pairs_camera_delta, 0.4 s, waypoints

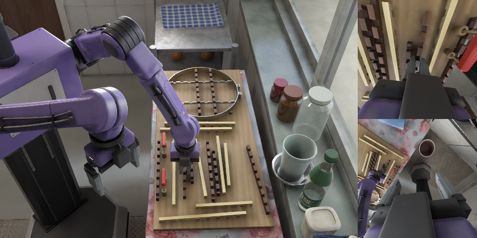R -140 125 823, 1 69 73, -69 53 -49, 94. L 21 175 1265, 1 69 72, -100 -1 2, 14. Base. Camera 1074, -1 -69 -73

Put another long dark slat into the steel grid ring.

R: position x=+0 y=+0 z=+0 | L: position x=+0 y=+0 z=+0 rotation rx=+0.5 ry=+0.0 rz=-0.8 grip=-14 | base forward=+0 left=+0 turn_left=+0.0
